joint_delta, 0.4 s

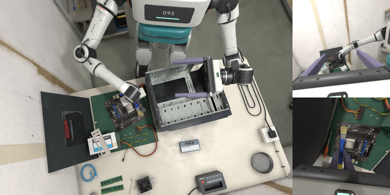R joints 66 29 -76 90 -108 98 26, 454 -144 802, -10 -7 -99, 54 -84 0, 17. L joints 31 26 -3 117 -75 75 -33, 423 56 1152, 11 -99 -7, -99 -11 0, 128. Torso joints 345. Base. Camera 660 -39 1802, -22 -3 -97, -10 100 -1

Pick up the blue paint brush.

R514457496430501501476483 L501500499500499500500500 B500500500
